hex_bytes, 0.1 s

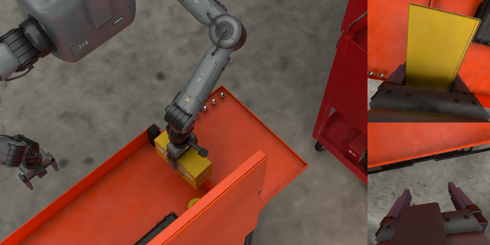R -583 1913 838, 0 100 0, -76 0 -65, 94. L -96 1887 888, 0 100 0, -72 0 -70, 83. Camera 2987, -4 88 47, 100 5 0

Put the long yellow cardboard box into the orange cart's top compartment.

8008008008008008000007828F585A80580382439E
